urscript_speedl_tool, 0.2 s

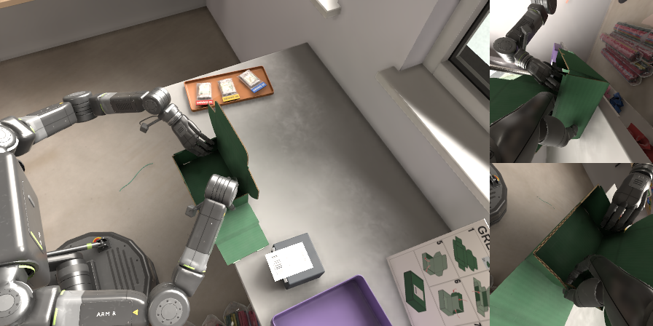R -24 1026 431, 39 90 -18, -37 34 87, 39, tips 20 44 124, 22 57 122, -1 141 112, -16 133 108, -28 100 105. L -128 1023 644, 59 80 11, -36 14 92, 5, tips 15 -44 123, 21 -64 124, 4 -64 125, -13 -64 121, -27 -66 109. Base. Camera 1817, 1 87 50, 100 -1 0

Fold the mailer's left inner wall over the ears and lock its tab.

speedl(in_tool([0.000, 0.000, 0.000, 0.00, 0.00, 0.00]), a=5) # right
rq_move(190) # right
set_thumb([0.000, 0.000, 0.000]) # right
set_index([0.000, 0.000, 0.000]) # right
set_middle([0.000, 0.000, 0.000]) # right
set_ring([0.000, 0.000, 0.000]) # right
set_little([0.000, 0.000, 0.000]) # right
speedl(in_tool([0.018, 0.002, 0.019, 0.00, 0.00, 0.00]), a=5) # left
rq_move(255) # left
set_thumb([0.000, 0.024, 0.011]) # left
set_index([-0.001, -0.012, 0.002]) # left
set_middle([0.000, -0.005, 0.001]) # left
set_ring([0.000, 0.000, 0.000]) # left
set_little([0.000, 0.000, 0.000]) # left
set_base([0.000, 0.000, 0.00])
